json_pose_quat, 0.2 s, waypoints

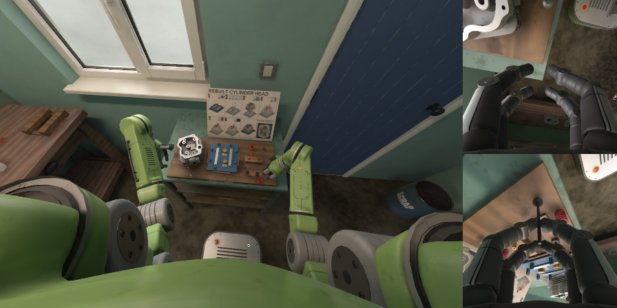R 458 -148 96, 16 27 -95, -86 51 0, 1, tips 18 -10 146, 18 8 146, -18 6 146, -18 -6 146. L 428 370 159, 0 3 -100, -98 -17 -1, 17, tips 18 17 147, 18 -16 146, -18 -16 147, -18 16 147. Base. Head 5 58. Camera 101 6 811, 53 5 -85, 9 -100 0
{"right": {"position": [0.458, -0.148, 0.096], "rotation": [0.136, -0.491, 0.857, 0.077], "gripper": 0.001, "thumb": [0.018, -0.010, 0.146], "index": [0.018, 0.008, 0.146], "middle": [-0.018, 0.006, 0.146], "ring": [-0.018, -0.006, 0.146]}, "left": {"position": [0.428, 0.370, 0.159], "rotation": [0.015, -0.766, 0.643, 0.010], "gripper": 0.017, "thumb": [0.018, 0.017, 0.147], "index": [0.018, -0.016, 0.146], "middle": [-0.018, -0.016, 0.147], "ring": [-0.018, 0.016, 0.147]}, "base": [0.000, 0.000, 0.000], "head": [0.089, 1.012]}

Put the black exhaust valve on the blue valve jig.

{"right": {"position": [0.465, -0.123, 0.111], "gripper": 0.000, "thumb": [0.018, -0.006, 0.145], "index": [0.018, 0.002, 0.144], "middle": [-0.018, 0.002, 0.144], "ring": [-0.018, -0.002, 0.144]}, "left": {"rotation": [0.016, -0.766, 0.643, 0.009], "index": [0.018, -0.017, 0.147]}, "head": [0.090, 1.012]}
